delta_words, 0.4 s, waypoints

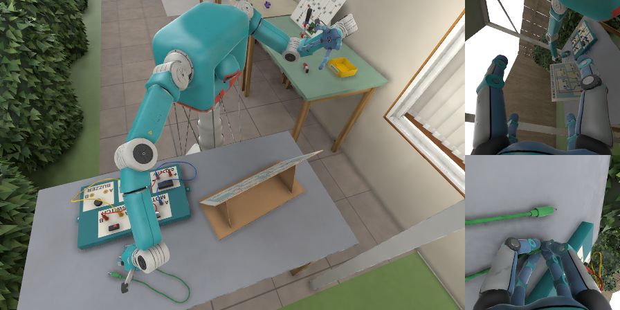R -345 864 191, -65 74 14, -36 -47 81, 7, tips 0 -14 121, 7 0 123, 0 7 123, -14 0 121. L 340 450 843, -67 7 -74, -65 42 63, 126, tips 0 73 123, 73 0 123, 0 -73 123, -73 0 123. Base. Camera 880, 2 80 60, 100 -3 0

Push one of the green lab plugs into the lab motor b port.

R right 1 up 12 away 1 tipaway 0 close 7t500518490i472500477m500471476r526500483 L near 1 tipaway 0 B500500500
